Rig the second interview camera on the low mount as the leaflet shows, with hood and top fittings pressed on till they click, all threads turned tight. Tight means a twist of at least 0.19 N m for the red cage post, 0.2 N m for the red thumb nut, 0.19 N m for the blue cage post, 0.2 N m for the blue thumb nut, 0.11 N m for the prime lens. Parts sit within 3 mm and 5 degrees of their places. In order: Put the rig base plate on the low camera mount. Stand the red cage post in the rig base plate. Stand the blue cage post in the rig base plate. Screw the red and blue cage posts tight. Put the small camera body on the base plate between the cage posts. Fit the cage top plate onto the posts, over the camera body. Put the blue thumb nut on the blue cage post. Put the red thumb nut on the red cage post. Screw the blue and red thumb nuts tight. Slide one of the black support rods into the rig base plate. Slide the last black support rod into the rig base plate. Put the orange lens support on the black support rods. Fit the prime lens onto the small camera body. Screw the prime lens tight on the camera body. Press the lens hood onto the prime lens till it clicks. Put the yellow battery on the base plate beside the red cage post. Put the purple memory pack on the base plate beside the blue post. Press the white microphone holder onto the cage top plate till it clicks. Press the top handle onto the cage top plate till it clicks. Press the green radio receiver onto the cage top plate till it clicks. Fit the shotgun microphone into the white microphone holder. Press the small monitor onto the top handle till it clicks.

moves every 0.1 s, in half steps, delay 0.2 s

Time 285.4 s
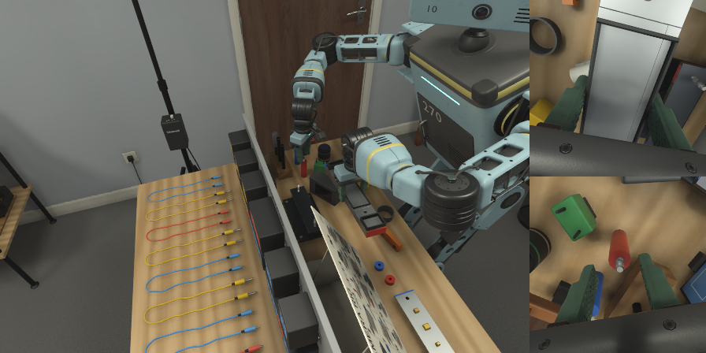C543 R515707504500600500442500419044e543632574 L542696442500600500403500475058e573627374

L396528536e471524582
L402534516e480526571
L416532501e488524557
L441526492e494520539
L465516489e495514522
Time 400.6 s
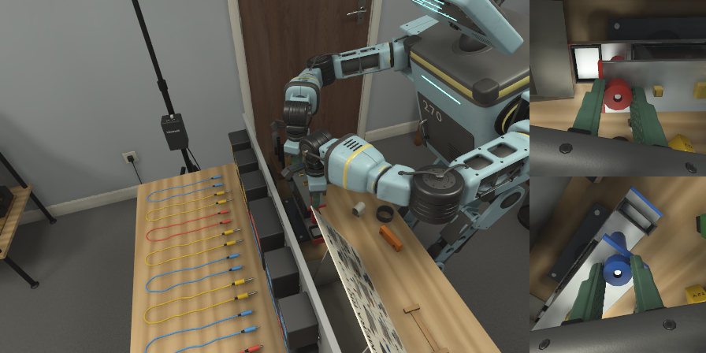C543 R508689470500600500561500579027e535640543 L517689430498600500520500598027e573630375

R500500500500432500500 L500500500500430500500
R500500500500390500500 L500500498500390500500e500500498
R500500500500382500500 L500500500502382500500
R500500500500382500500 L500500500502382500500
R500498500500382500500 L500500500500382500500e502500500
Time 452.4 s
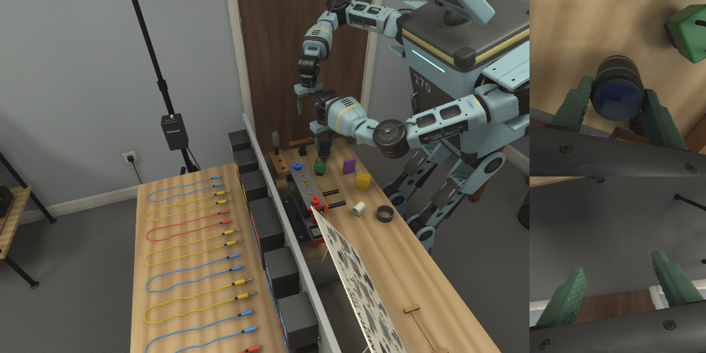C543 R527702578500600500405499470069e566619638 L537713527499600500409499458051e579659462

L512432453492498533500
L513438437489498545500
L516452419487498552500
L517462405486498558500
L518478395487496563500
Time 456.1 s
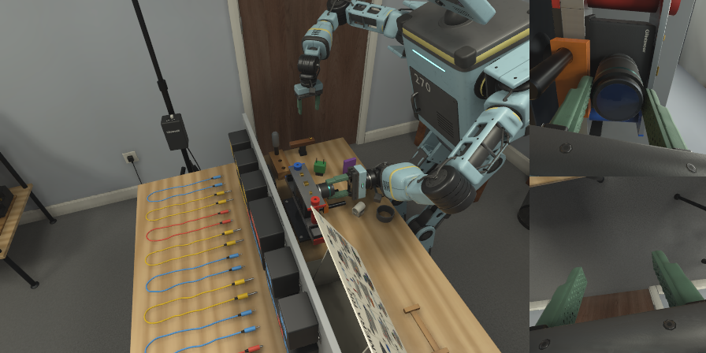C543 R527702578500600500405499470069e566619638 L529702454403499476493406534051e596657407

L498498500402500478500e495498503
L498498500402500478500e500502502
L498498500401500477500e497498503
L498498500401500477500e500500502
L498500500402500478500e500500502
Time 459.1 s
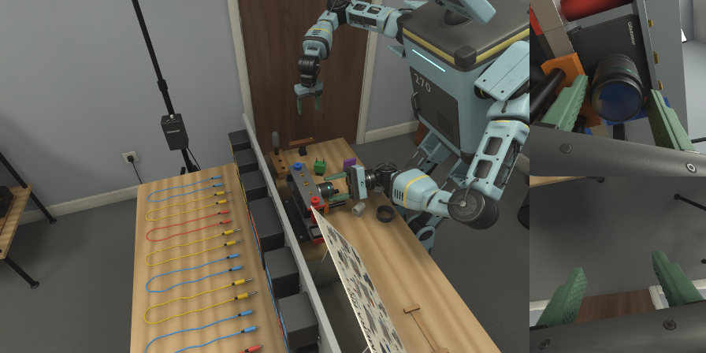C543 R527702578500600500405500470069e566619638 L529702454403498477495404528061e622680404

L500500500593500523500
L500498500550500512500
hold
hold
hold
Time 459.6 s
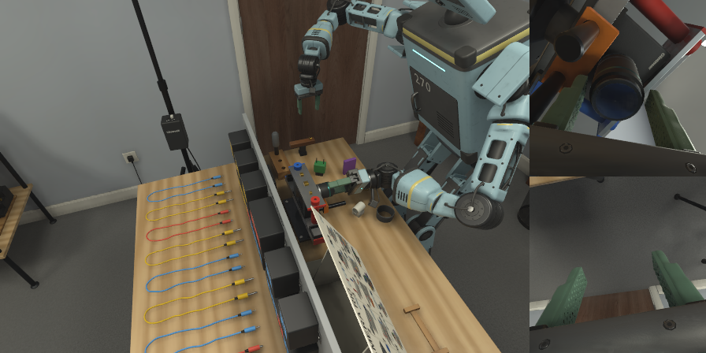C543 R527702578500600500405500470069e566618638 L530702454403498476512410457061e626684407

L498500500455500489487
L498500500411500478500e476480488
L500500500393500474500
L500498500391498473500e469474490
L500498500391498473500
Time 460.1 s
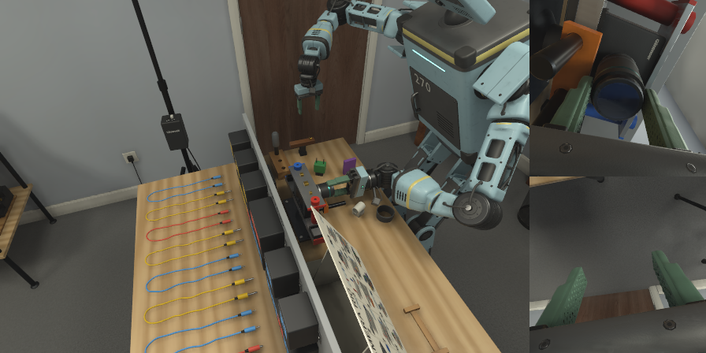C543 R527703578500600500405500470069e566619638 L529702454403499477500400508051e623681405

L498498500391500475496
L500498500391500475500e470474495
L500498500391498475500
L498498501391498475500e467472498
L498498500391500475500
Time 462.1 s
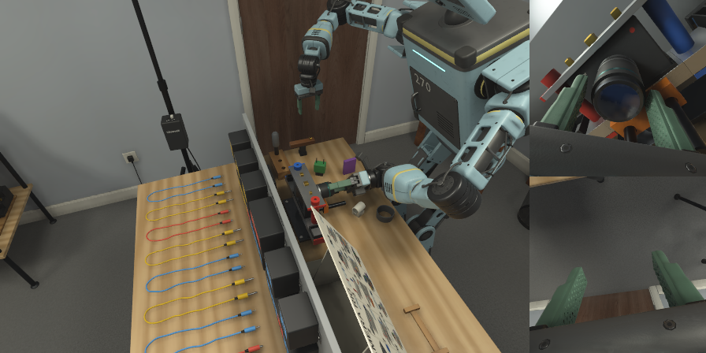C543 R527702578500600500405500470069e566618638 L529702454403499476482570569061e605666404

L500500500609502527500e530528497
L500500498609500527500
L500500500609500527500
L500500500607502526500e528524503
L500500500607502526500
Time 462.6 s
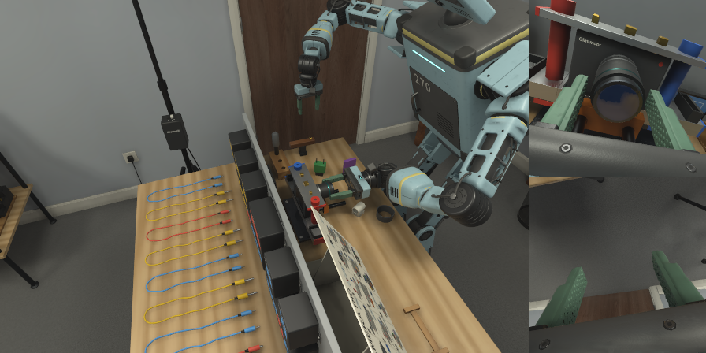C543 R527702578500600500405500470069e566619638 L529702454403499476477472593061e614674403

L500500500609502527500e526524504
L502502500609500527500
L500498500609500527500e527522507
L500498500609502527500
L500500500609502527500e527520509
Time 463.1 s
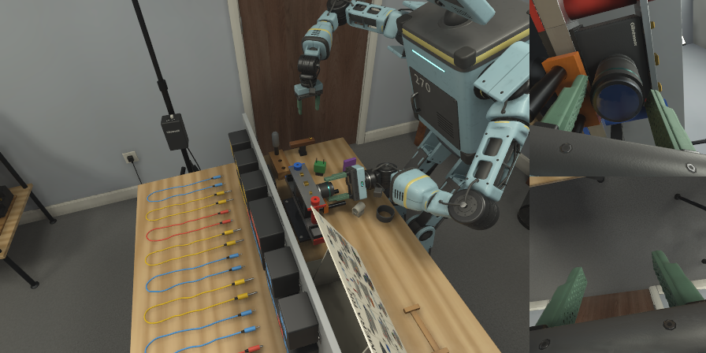C543 R527702578500600500405499470069e566619638 L529702454403498476495403524061e621680405

L502504500601502525500
L500498500564500516500
hold
hold
hold
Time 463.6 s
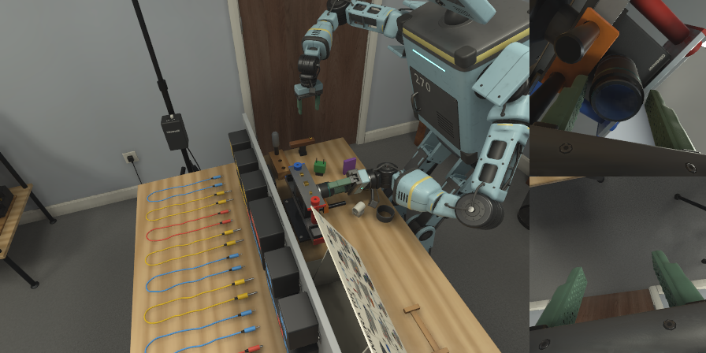C543 R527702578500600500405500470069e566618638 L529702454403498476512411457061e626684407

L500502500455500489487e485488492
L500502500411500478500
L498500500391500473500e472476489
L498498500391498475500
L498498500391498475500e469474492
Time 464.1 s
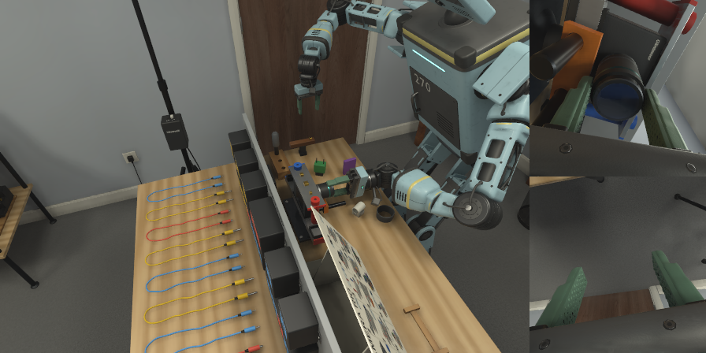C543 R527702578500600500405500470069e566619638 L529702454403499477499400508051e623681405

L498498500391498475496
L498498500391500475500
L500498500391500475500e470472495
L500498500391500475500
L500498500391498475500
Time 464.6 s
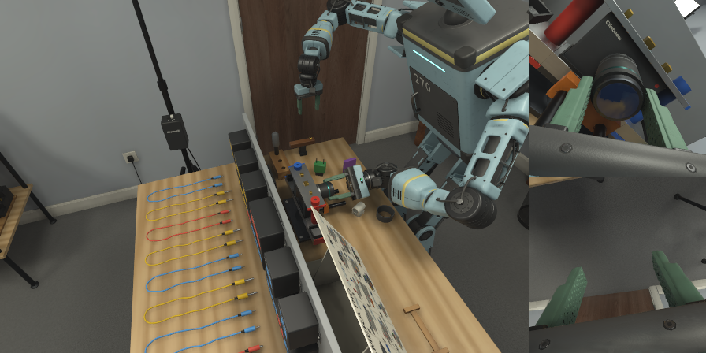C543 R527702578500600500405499470069e566619638 L529702454403499476479457588051e615674403

L498498501391498475500e467472500
L498498500391500473500
L498498500391500473500e464468503
L500498500391500475500
L500498500391498475500
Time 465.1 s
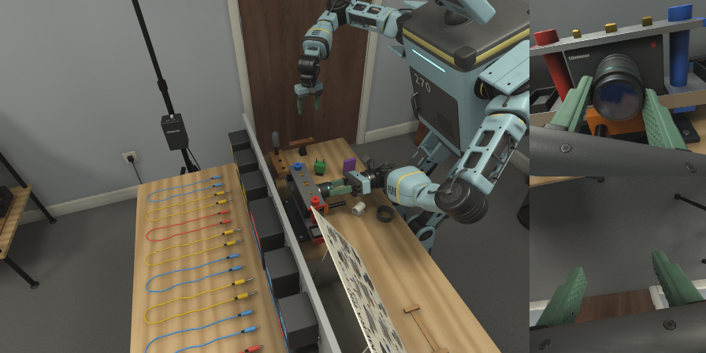C543 R527702578500600500405500470069e566619638 L529702454403499476480557580051e606667403

L500498500393498476500e462466513
L500498500393498476500
L498498500406498479510
L498498500482500498500
L500502500566502516500
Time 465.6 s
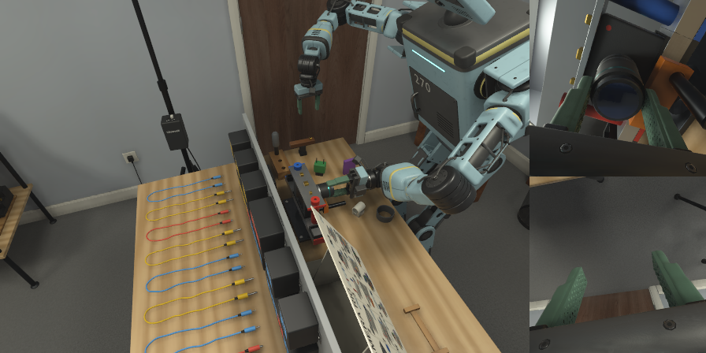C543 R527702578500600500405499470069e566619638 L529702454403499476500600496058e597658406

L502504500607502526500e534534488
L502500500615500528500
L500500500615500528500
L500500500615502528500e536532495
L500500500615502528500
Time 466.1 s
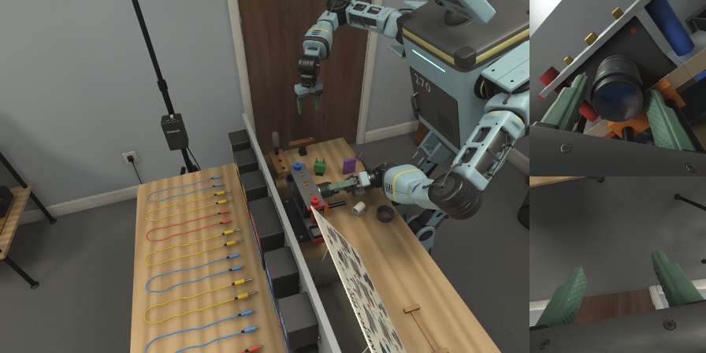C543 R527702578500600500405500470069e566619638 L529702454403499476483574565061e603664404

L500498500615502528500e532528497
L502502500615502528500
L500500500613502528500e531528501
L500500500613500528500
L500498500615500528500e528526505
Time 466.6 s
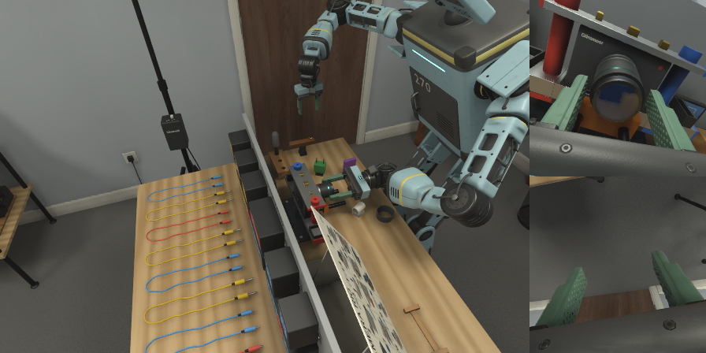C543 R527702578500600500405500470069e566619638 L529702454403498477478473594061e613673403

L500500500615502528500
L500500500615502528500e528522505
L500500500615502528500
L500498500605502526500
L500500500566500516500
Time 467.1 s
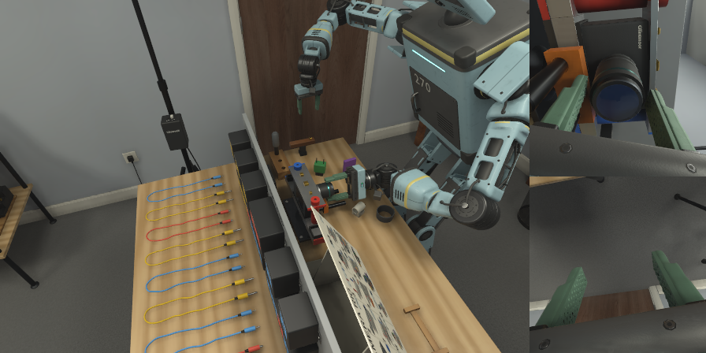C543 R527702578500600500405499470069e566619638 L529702454403498477500400509061e622681405

L502500500525500506500
Le497496497
hold
hold
L498500500457500489487
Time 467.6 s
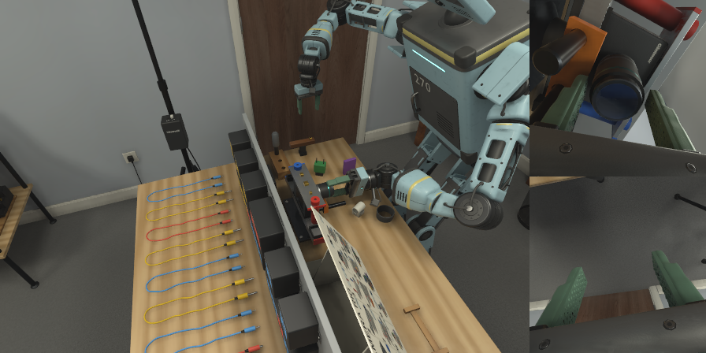C543 R527702578500600500405500470069e566619638 L529702454403498476507402479061e625683406

L498500500417498479500e479482493
L500500500403498476500
L500498500403498476500e473476493
L500498500401500476500
L498498500401500476496
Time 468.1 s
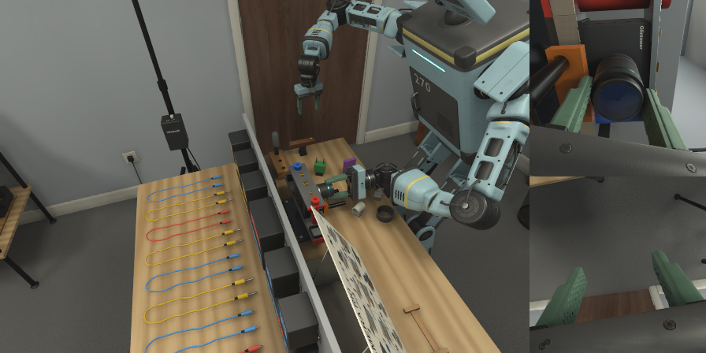C543 R527702578500600500405500470069e566619638 L529702454403499476490411544051e620679404

L498498500401498477500e472478497
L498498500408498479500
L498498500443500488500
L500498500479500495500
hold
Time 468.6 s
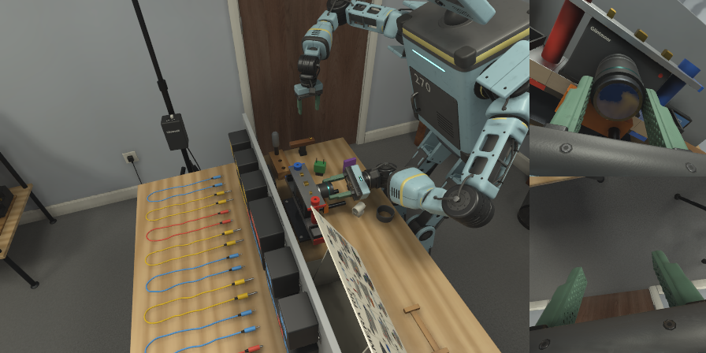C543 R527702578500600500405500470069e566619638 L529702454403499476478470593051e614674403

hold
L500500500490500500500
L500500500478500497500
L500498500473500493500
L500498500473500493500e488490499
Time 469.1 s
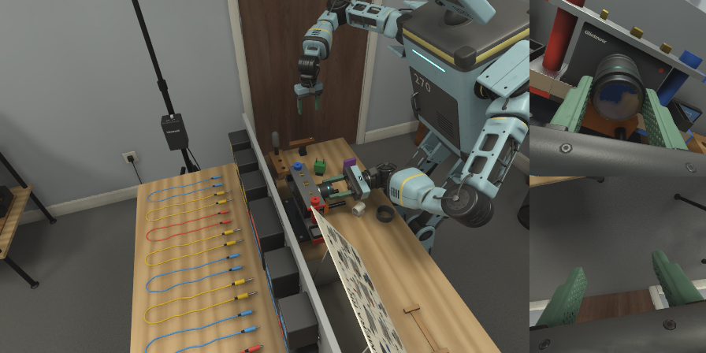C543 R527702578500600500405499470069e566619638 L529702454403498476477479595051e614673403

L500500500472500495500
L500500500472500495500
L500498500475500494500
L500498500475500494500
L500498500473498493500
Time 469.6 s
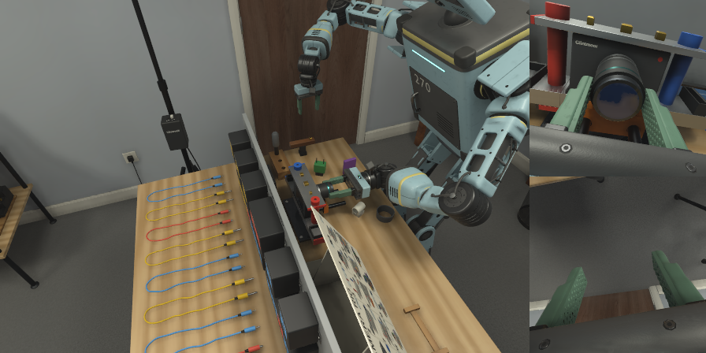C543 R527702578500600500405499470069e566619638 L529702454403499477477508597051e611671403

L500500500472498495500
L500500500472500495500e487490501
L500498500473500493500
L500498500473500493500
L500500500475500494500
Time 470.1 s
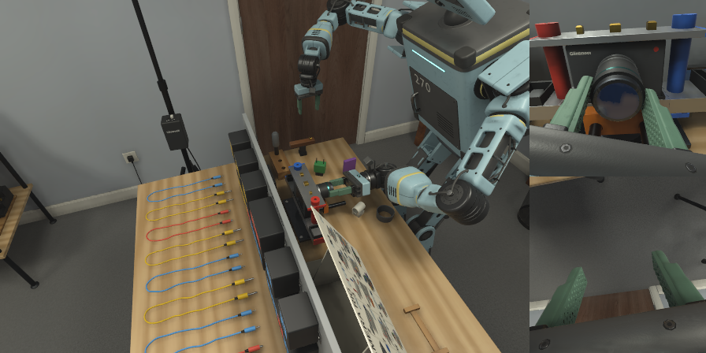C543 R527702578500600500405500470069e566619638 L529702454403499477478534591051e609669403

L500500500502500500500
hold
hold
hold
hold
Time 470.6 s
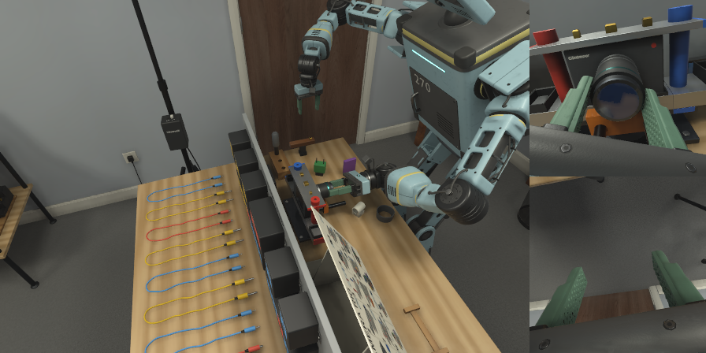C543 R527702578500600500405499470069e566619638 L529702454403499477478538590051e609669403

L500500500486500497500
L500500500475500494500
L500500500481500495500
hold
hold
L500500500498500500510
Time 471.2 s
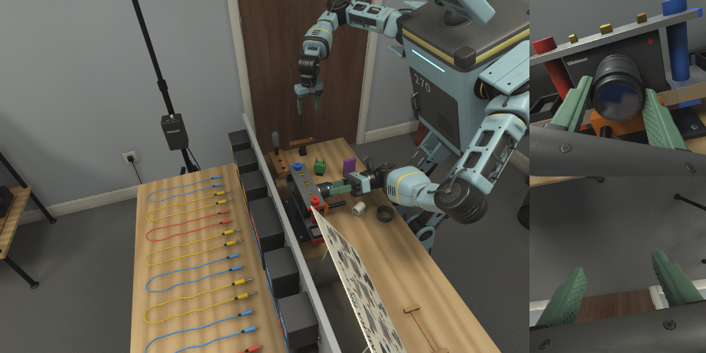C543 R527702578500600500405500470069e566619638 L529702454403499477479549585051e608668403

hold
hold
L502500500
L508500502
L518500502503500497516
L533502502505500487500
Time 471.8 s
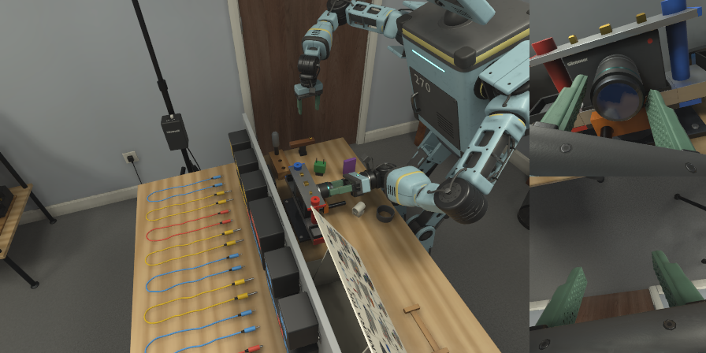C543 R527702578500600500405500470069e566619638 L529702454403499477479549584061e608668403

L543504500508500475500e514486477
L553510495514498460500e518476467
L560514490519498449500e524470461
L563520487520498443500e527466459
L563524487521496439500e524462463
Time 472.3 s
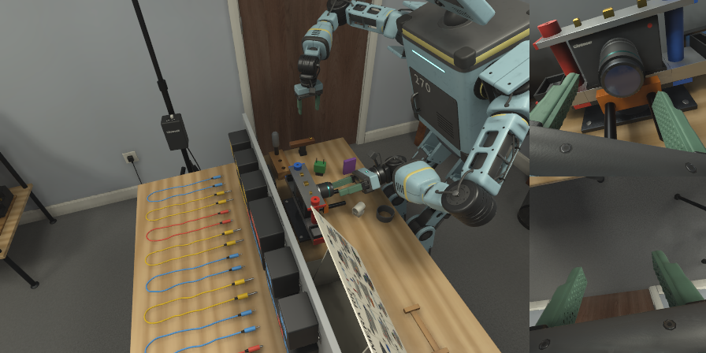C543 R527702578500600500405499470069e566619638 L540704454406523477490546588077e613664396

L565528487522496437500
L567530486522494437500
L568534484520494435500
L567532486520494435500
L567532486518492436500
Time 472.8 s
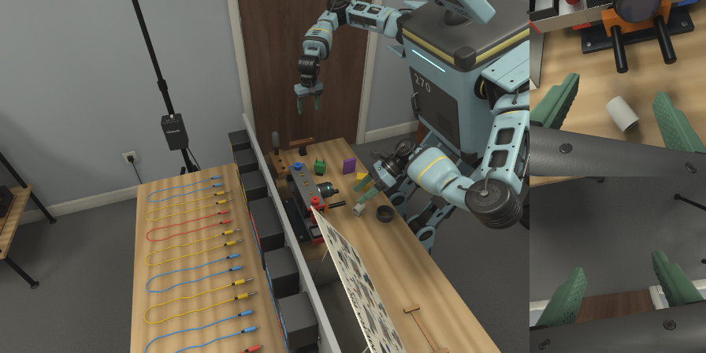C543 R527702578500600500405500470069e566619638 L558711450435574484507527596077e619654387

L566532483518492436500
L562528484516492442500
L553524486514494450500
L535516490509496463500
L520510495506498477500
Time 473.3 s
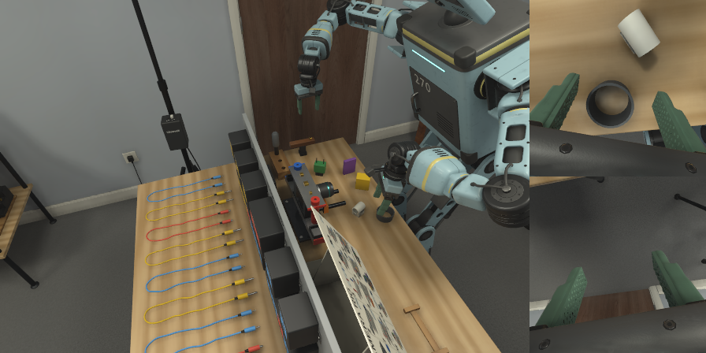C543 R527702578500600500405500470069e566619638 L575719446485599496510506599077e622649383

L511506499
L504502499
hold
hold
L500514500
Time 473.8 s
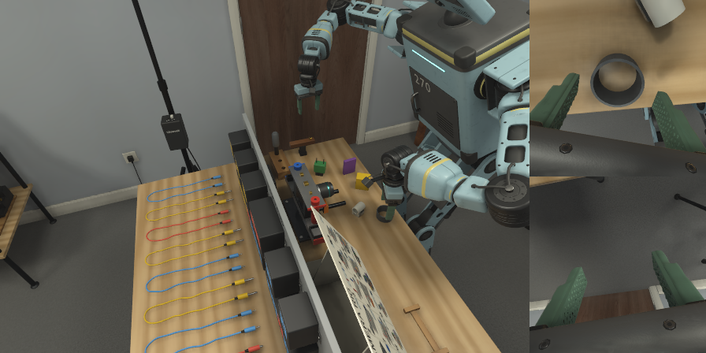C543 R527702578500600500405499470069e566619638 L579721445499600500509501600077e622648383

L500530500500498500500
L500538500
L500534500
L498526500
L500516500500500500460
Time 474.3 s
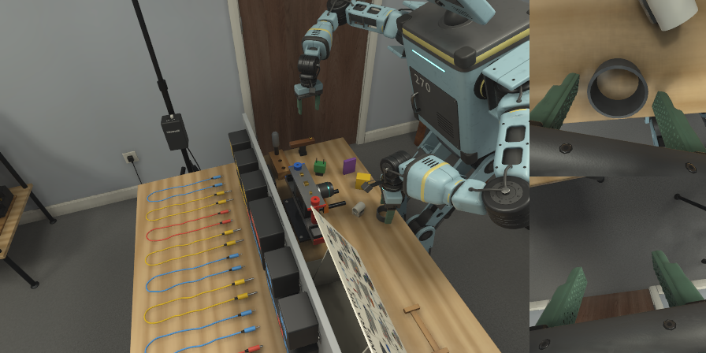C543 R527702578500600500405500470069e566619638 L579728445500600499509501600077e622652385

L500508500500500500460
L500502500500500500460
L500500500500500500460
L500500500500500500490
L500500500500500500490
L500500500500500500490
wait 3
L500492500
L500482500
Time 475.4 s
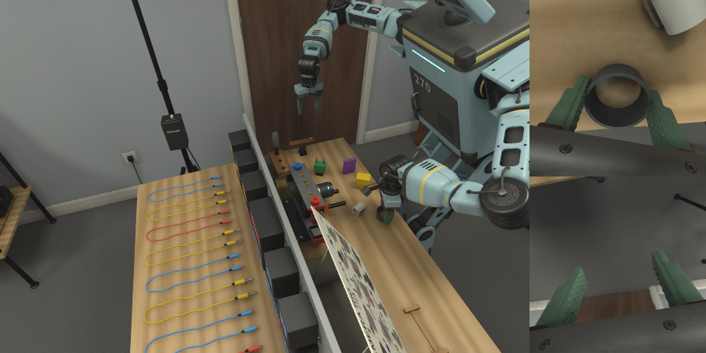C543 R527702578500600500405500470069e566619638 L579730445500600499508501600057e622652385

L498466500500500502500
L496452501499500506500e498476491
L488444507496498516500e496476493
L478446513493494527500
L465454518492490541500
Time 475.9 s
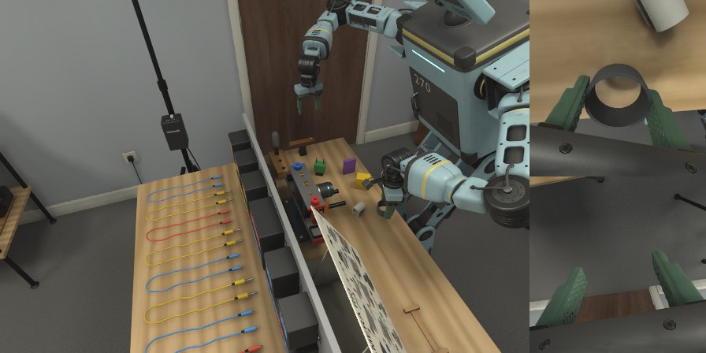C543 R527702578500600500405500470069e566619638 L578720445494600498508503600057e622648383

L453464521489488553500
L445470523489488561500
L439472522490488566500
L439472522492490566500
L440472524492490564500
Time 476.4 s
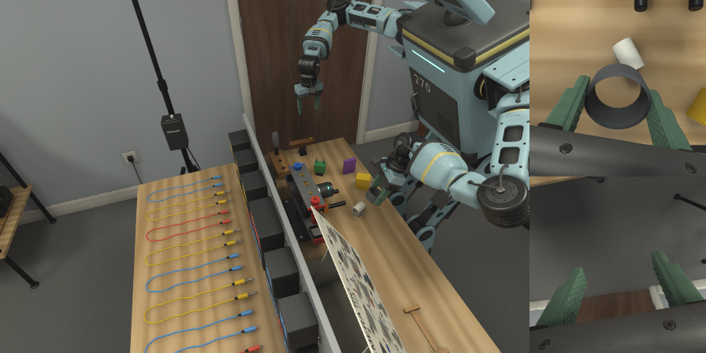C543 R527702578500600500405499470069e566619638 L565710451448584486493512599057e619653386

L440472524494490566500
L443474523496492567500
L442480517496494567500e487542536
L442486508496496565500e487536536
L444492501496498559500e490530531
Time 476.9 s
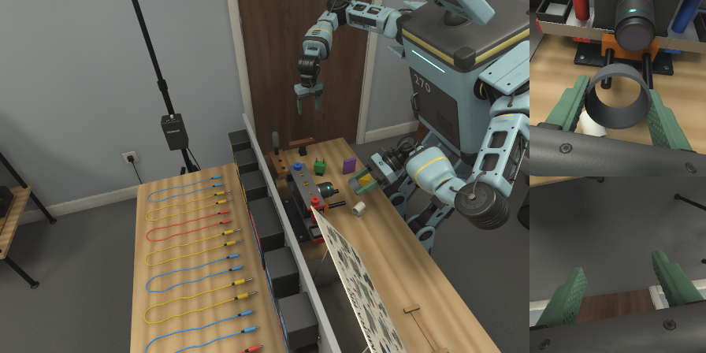C543 R527702578500600500405499470069e566619638 L549703457411539477479508597057e615666396

L450498496498498551500e491526527
L462498495497500536500
L476500496499500520500
L488500497500500510500
hold
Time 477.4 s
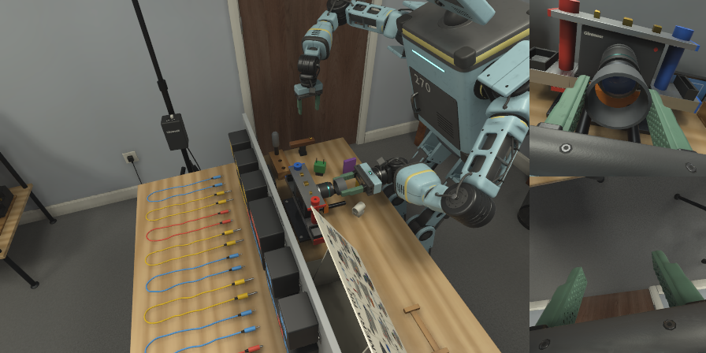C543 R527702578500600500405500470069e566619638 L538702456403502476476501597057e613671402

L500500500
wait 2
L498500500
L494500499
L490500498500500498500
L490500498
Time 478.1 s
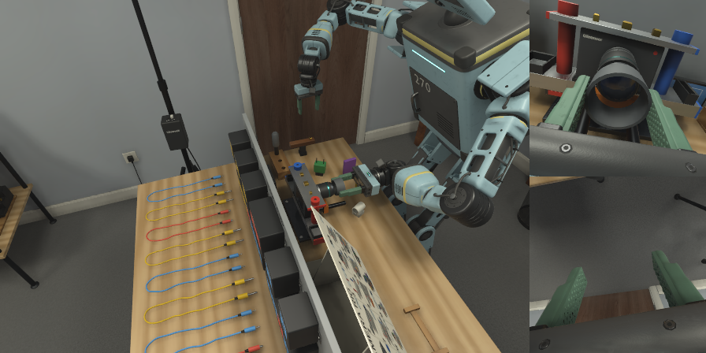C543 R527702578500600500405500470069e566619638 L537702456403499476476501597057e612672403

L490500498
L488500497
L488500497
L490500498
L490500498
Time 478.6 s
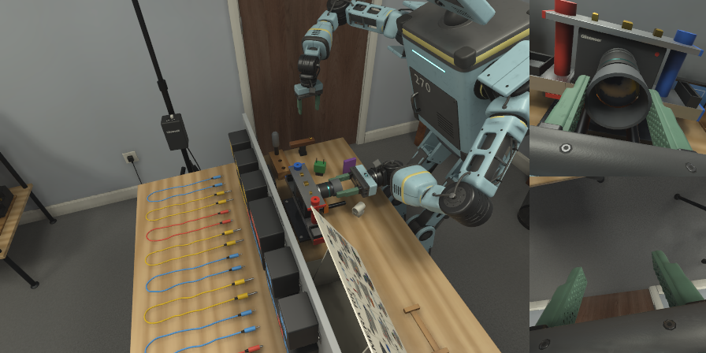C543 R527702578500600500405499470069e566619638 L534702455403500475475501597057e611671403

L490500498
L486500497
L483500496
L479500495
L475500494
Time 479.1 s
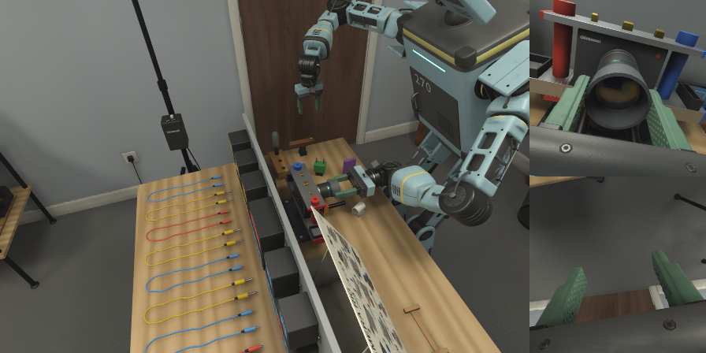C543 R527702578499600500405499470069e566619638 L533702455403500476476500597057e611671403

L469500490
L466502489
L464502489
L494504499500500500500
hold
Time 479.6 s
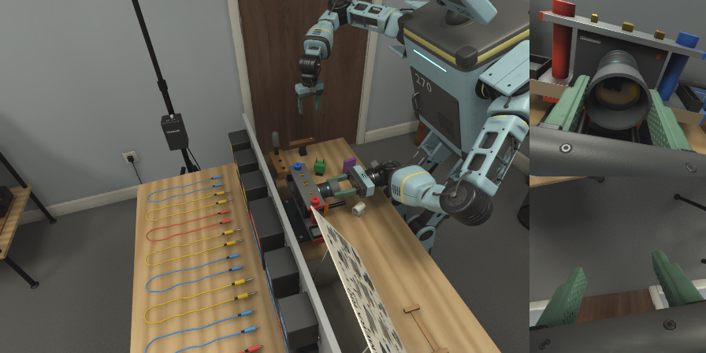C543 R528702578499600500405499470069e566619638 L532702455403500476476500597057e611671403

hold
L492500498
hold
hold
L496500499
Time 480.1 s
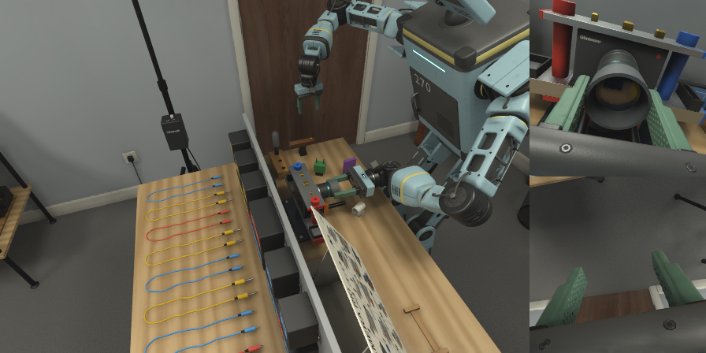C543 R527702578500600500405499470069e566619638 L533702455403500476476500597057e611671403

L500500500
hold
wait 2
L504500501
hold
L504500501
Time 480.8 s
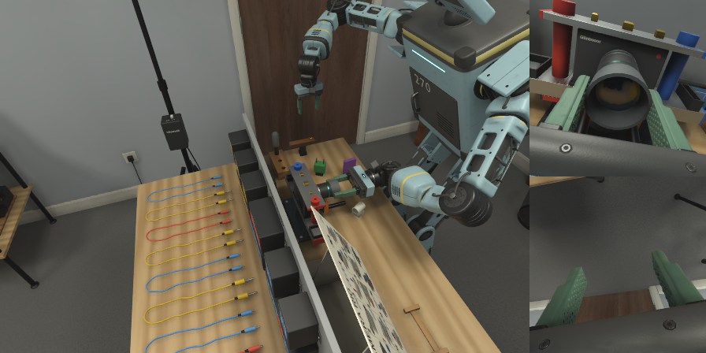C543 R527702578500600500405500470069e566619638 L533702455403500476476500597057e612671402

hold
hold
L500500500
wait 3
L502500500500500500510
L504500499
hold
L502500500
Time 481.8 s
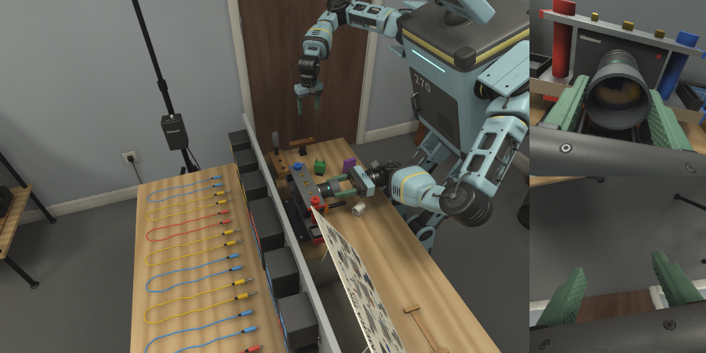C543 R527702578500600500405500470069e566619638 L533702455403500476476500597067e612671402

L508500502
L517500504503500497500
L533502508511498488500
L542506513522498479500
L550508516535496467500
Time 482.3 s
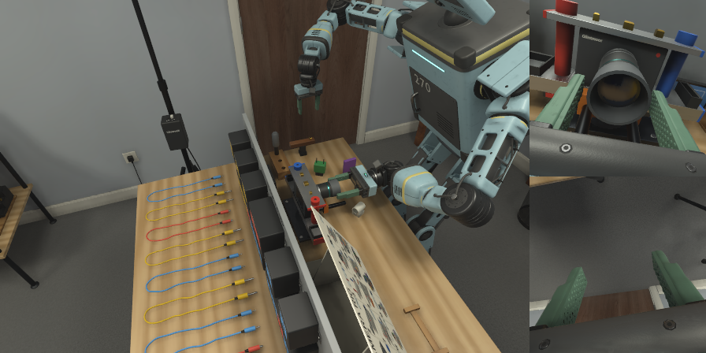C543 R527702578500600500405500470069e566619638 L536702456403503476476499597067e614672401

L551510519545492458500e513496489
L551512525551486451500e503500497
L548514530552482447500e499506506
L547516536551478445500e491512518
L546516540546472446500e485516527
